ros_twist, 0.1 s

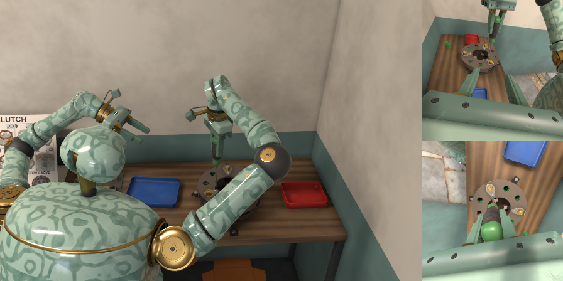R 504 -237 268, -1 0 -100, 77 64 -1, 29. L 488 12 286, 1 -91 -42, -100 0 -1, 52. Base. Camera -514 -491 991, 81 22 -55, 27 -96 2

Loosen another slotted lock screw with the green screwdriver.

right_twist: {linear: {x: -0.010, y: 0.002, z: 0.000}, angular: {x: -0.01, y: 0.00, z: -1.66}}
right_gripper: {position: 0.019}
left_twist: {linear: {x: 0.000, y: 0.000, z: 0.000}, angular: {x: 0.00, y: 0.00, z: 0.00}}
left_gripper: {position: 0.052}
cmd_vel: {linear: {x: 0.000, y: 0.000}, angular: {z: 0.00}}
